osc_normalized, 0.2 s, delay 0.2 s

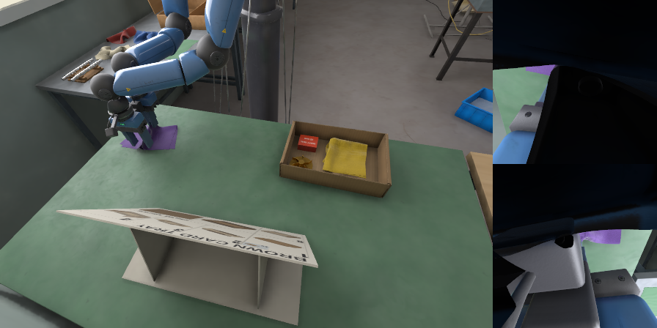R 435 -9 42, 2 2 -100, 60 -80 0, 3. L 510 50 34, -2 -1 -100, -60 80 0, 52. Base. Camera 564 770 578, -36 -53 -76, -76 64 -9

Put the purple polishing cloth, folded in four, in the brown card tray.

[0.001, 0.000, -0.014, 0.000, 0.000, 0.000, 0.98, -0.002, 0.001, -0.039, 0.000, 0.000, 0.000, -0.11, 0.000, 0.000, 0.000]
